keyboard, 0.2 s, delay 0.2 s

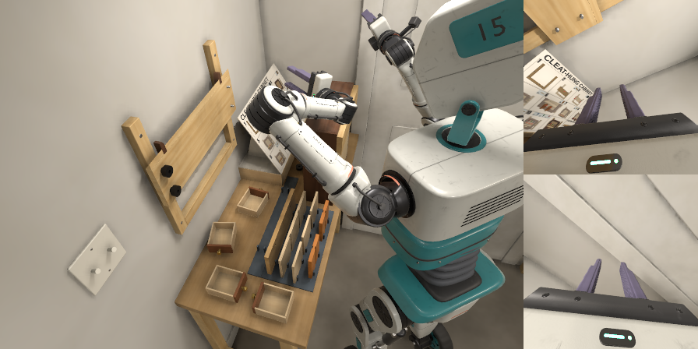R 320 481 1193, -11 0 99, 53 84 6, 45. L 33 566 1013, -53 0 85, 22 -97 14, 44. Base. Camera 1040, -8 70 71, 99 11 0

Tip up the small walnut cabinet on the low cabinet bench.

R> a2 f32 s21 k1 q8 j4 z60 L> d5 f1 w1 i5 e2 l9 x4
